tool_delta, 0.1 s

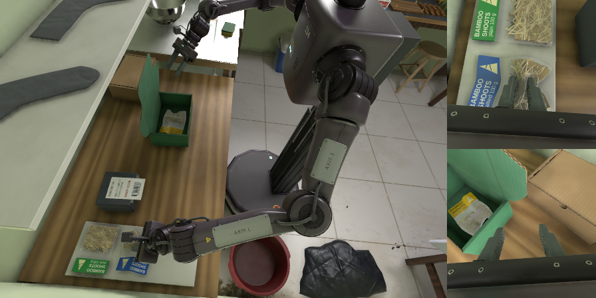R -158 686 836, -54 71 -45, -64 1 77, 55. L -199 798 120, -58 82 4, 8 0 100, 17. Base. Camera 824, 8 85 53, 100 -10 0

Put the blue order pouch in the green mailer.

R500500500 L499501500500499500497 B500500500
